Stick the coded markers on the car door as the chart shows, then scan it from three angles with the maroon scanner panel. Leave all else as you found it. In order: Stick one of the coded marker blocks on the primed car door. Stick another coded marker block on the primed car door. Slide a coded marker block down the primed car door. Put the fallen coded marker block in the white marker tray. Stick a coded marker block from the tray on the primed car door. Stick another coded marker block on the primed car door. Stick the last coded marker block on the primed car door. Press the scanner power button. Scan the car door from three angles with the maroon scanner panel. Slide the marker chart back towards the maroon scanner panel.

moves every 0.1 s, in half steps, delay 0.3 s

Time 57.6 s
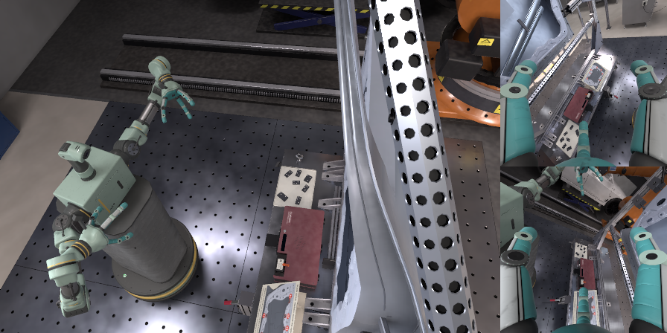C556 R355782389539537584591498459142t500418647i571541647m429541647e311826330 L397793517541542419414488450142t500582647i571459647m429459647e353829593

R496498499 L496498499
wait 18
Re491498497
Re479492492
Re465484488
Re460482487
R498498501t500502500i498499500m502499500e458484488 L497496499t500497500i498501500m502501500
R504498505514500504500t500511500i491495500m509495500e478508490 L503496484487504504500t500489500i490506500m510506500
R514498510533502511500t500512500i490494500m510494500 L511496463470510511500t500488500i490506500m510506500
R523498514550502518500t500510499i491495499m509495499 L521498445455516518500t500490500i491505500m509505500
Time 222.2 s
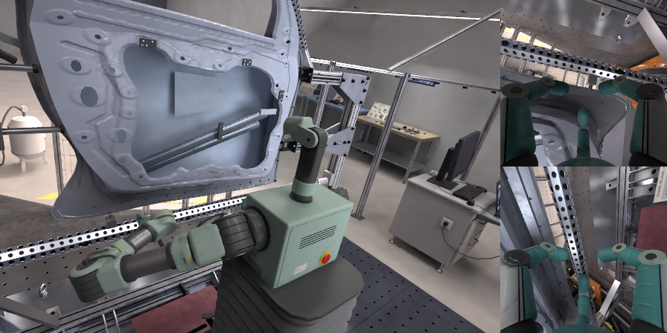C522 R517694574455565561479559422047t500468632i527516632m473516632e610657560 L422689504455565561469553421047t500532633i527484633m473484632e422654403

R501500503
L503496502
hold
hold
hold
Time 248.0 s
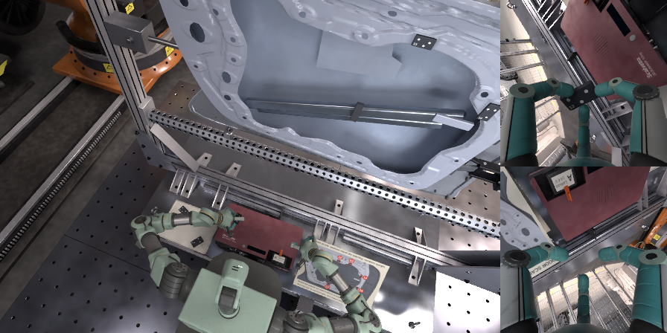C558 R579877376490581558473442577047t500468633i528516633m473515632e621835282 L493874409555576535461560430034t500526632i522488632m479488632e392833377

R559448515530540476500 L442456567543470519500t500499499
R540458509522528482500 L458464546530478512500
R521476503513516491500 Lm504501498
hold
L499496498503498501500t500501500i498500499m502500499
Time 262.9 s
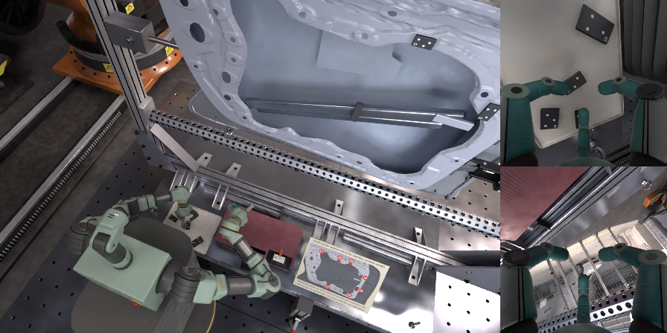C558 R504866417529564571485430570047t500468633i528516633m473515632e527840319 L420937426500595468495468405047t500531633i527484633m472484633e362857412

L497494504513542489500
L497490504518560487500
L498488505520564486500
L498486505518566487500
L498486505519566488500
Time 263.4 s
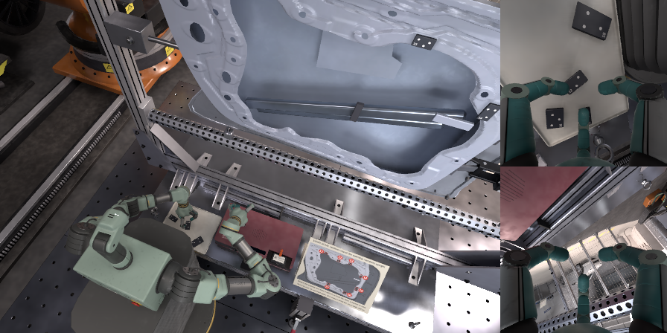C558 R504866417529564571485430570047t500468633i528516633m473515632e527840319 L420936427499596472481472406047t500531633i527484633m472484633e362857412

L499484507519566488500
L501482506520566490500
L501480506520566490500
L503484505521562492500
L502510504517554494500
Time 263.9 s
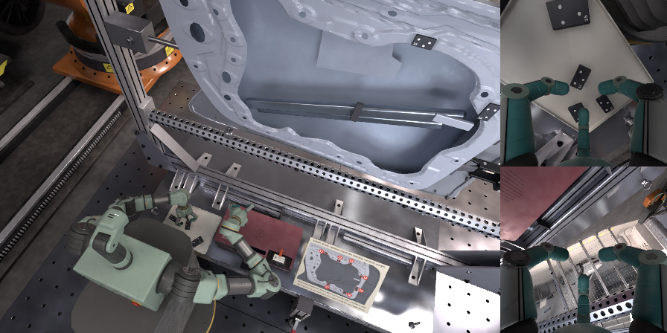C558 R504866417529564571485430570047t500468633i528516633m473515632e527840319 L420934429498599487434489426047t500531633i527484633m472484633e357857413

L501536502513542496500
L498542501508526498500
hold
hold
hold
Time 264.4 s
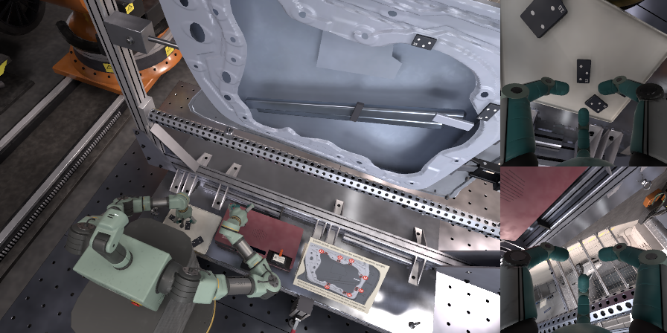C558 R504866417529564571485430570047t500468633i528516633m473515632e527840319 L420936430500600499412499452047t500531633i527484633m472484633e355857413

hold
L499536498502498499500
L499572498
L500586496
L499568498
L499542498
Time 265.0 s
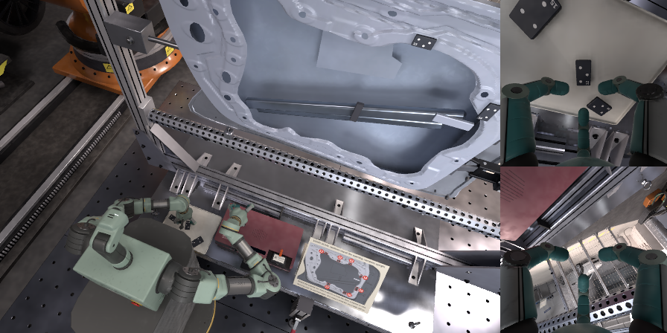C558 R504866417529564571485430570047t500468633i528516633m473515632e527840319 L421940430500600500411500455047t500531633i527484633m472484633e356858411

L498526501
hold
L500504500
hold
hold
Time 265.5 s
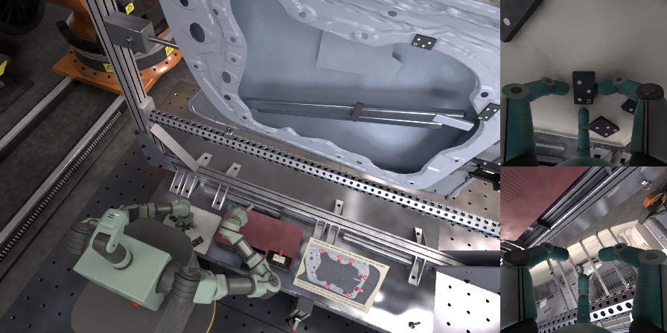C558 R504866417529564571485430570047t500468633i528516633m473515632e527840319 L421953430500600500411500454047t500531633i527484633m472484633e362862406

hold
Rt500499501i501501501m498501501 Lt500497500i496503500m504502500
Lt500496500
Rt500499501m499501501 Li496503500m504502500
Lt500494500i496503500m504503500
Li495503500m504503500
Lt500496500m504502500
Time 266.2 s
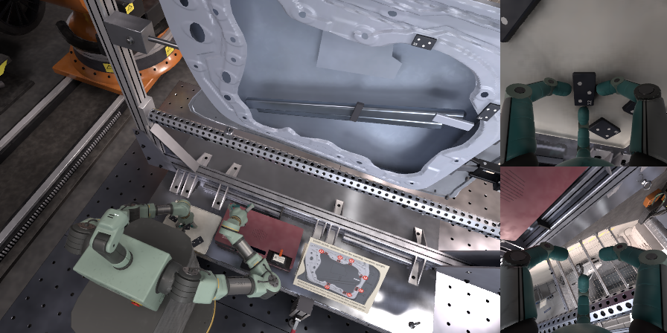C558 R504866417529564571485430570050t500467633i528516633m471516633e527840319 L421953430500600501411500455040t500528633i524486633m476486632e363862406

Lt500500499i498501499m501500499
Lt500498498i496503497m503502498
R496502500498500501500 Lm504502498
R481526503492500506500 Lt500496498i495503497
R462556505484500512500 L499496498
R448578508479500517500 L499488498i495504497
R441586507476500519500 L499478498
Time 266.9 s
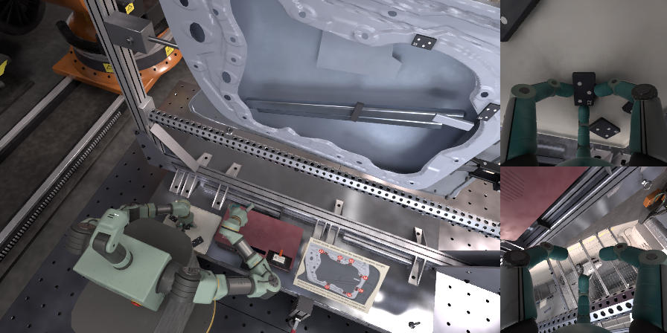C558 R504866417529564571485430570050t500467634i528516634m471517634e527840319 L421953430500600501411500454033t500526633i521488633m479488632e363862406

R438586506475500517500 L497456499
R434586502475500517500 L498432501
R431584501474500515500 L495396507501498497500
R429580497474500515500 L491370518504496496500e444462548
R426578494474498515500 L476364546514490488500
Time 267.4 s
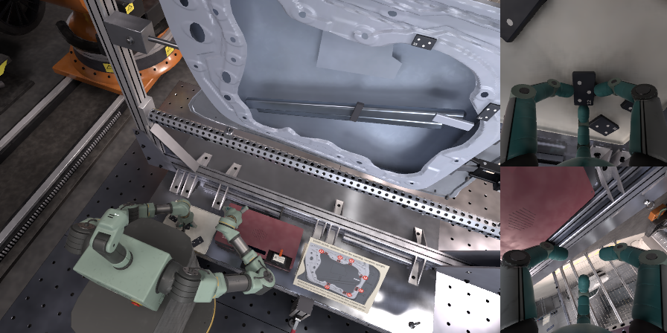C558 R495881418521576561492439579050t500467634i528516634m471517634e521847325 L421951430500600501411500455033t500525633i520488633m480488632e361862407

R425574493473498513500 L461370571522484482500
R421574490473496513500 L447378587529480477500
R420570486472496512500 L443378591530480476500i496505497m502502499
R419568485472496512500 L439376584533482477500
R419566480473498509500 L436374579534482479500
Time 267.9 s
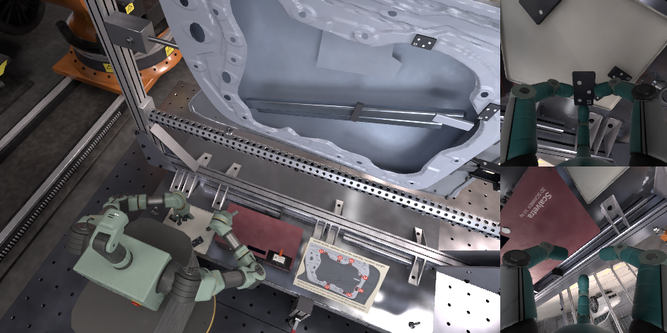C558 R480899418512588546497454589050t500467634i528516634m471517634e512854332 L418927436505600507413508451032t500525633i520488633m480488632e348855415

R418564478473498509500 L435370568537484479500
R416562475472496507500 L435366562537484479500
R415560473471494505500 L435362553538486481500
R413558469470494504500 L433360545538488481500
R413556465470494504500 L435358535538490483500
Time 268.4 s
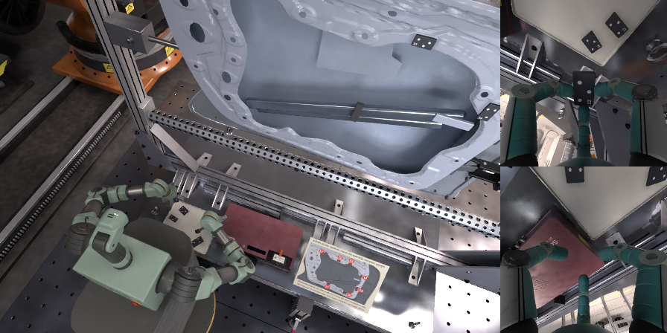C558 R463914414504596528498472596050t500467634i528516634m471517634e501861340 L406902455519593532424534445033t500526633i521488633m480489632e326845419

R416556466470494502500 L435356526539490485500
R434566470476494501500 L436352516539492485500
R454576480 L441358507538492486500
R478560487494498501500 L459398503527496491500
R492534493498500501500 L479444499
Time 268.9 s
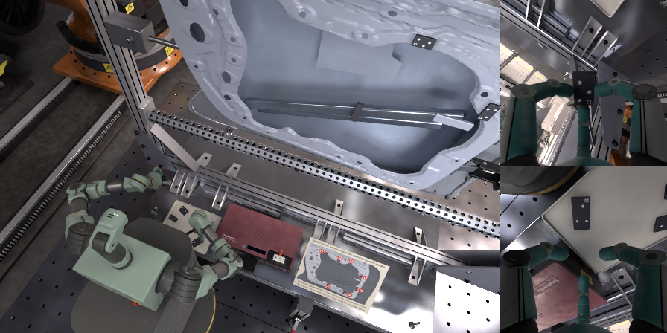C558 R445927407500600507495493600050t500467634i528516634m471517634e487866347 L392873465527578557435558451033t500526633i521488633m480489632e308835418

hold
L502496499502500499500
L501498497
hold
hold
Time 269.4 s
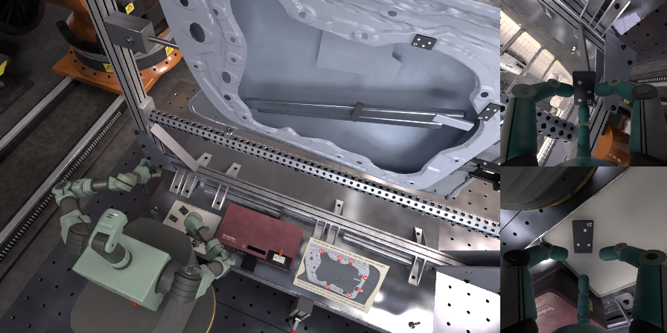C558 R439938404500600500493500600050t500467634i528516634m471517634e480868348 L384854466529565570440570460032t500526633i521488633m480489632e299828416

hold
hold
L504496498
R503496501
hold
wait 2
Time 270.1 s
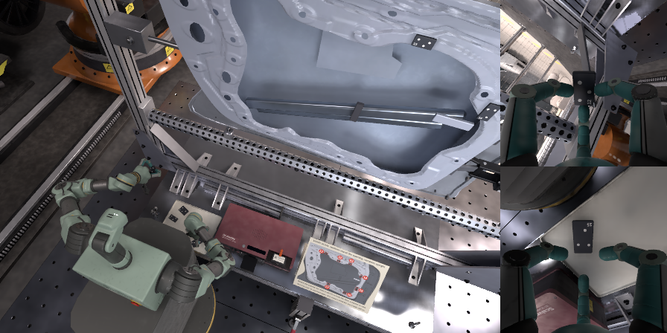C558 R439938404500600500493500600050t500467634i528516634m471517634e480868348 L384854466529564571440570461032t500526633i521488633m480489632e299828416

R497538495
R494574492
R493588490500498500500 L501498497
R497570495
R499542498
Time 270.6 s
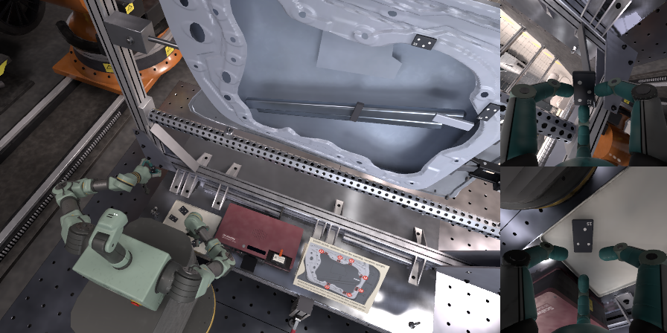C558 R440939405500600500493500600050t500467634i528517634m471517634e480868348 L385854466529564571440570461032t500526633i521488633m480489632e299828416

R501526497
R499512498
hold
hold
hold
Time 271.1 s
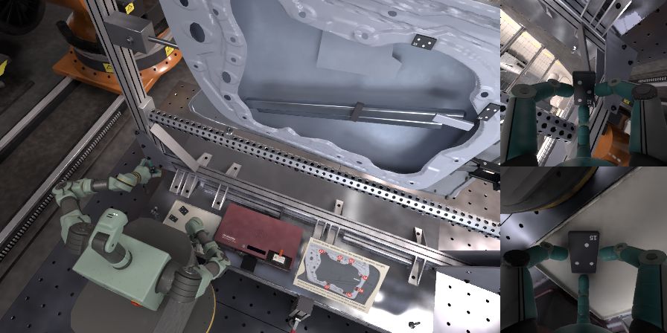C558 R439953404500600500493500600050t500467634i528517634m471517634e474870348 L385854466529564571440570461032t500526633i521488633m480489632e299828416

Rt500504499i496498499m504498499 Li496505497m501501500
Rt500505499i496497499m505497499
hold
Rt500499500i500500499m500500499
Rt500501499i497498498m503498498
hold
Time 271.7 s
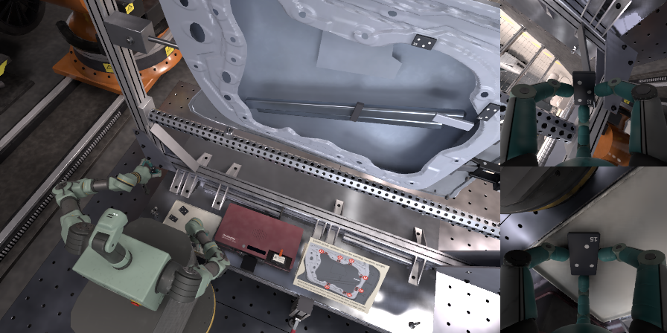C558 R439954404500600500493500600046t500469633i527516633m473516633e474870348 L385854466529564571440570461033t500526633i521488633m479488633e299828416

Rt500503498i496498498
hold
hold
R500488500
R500478500i497497499
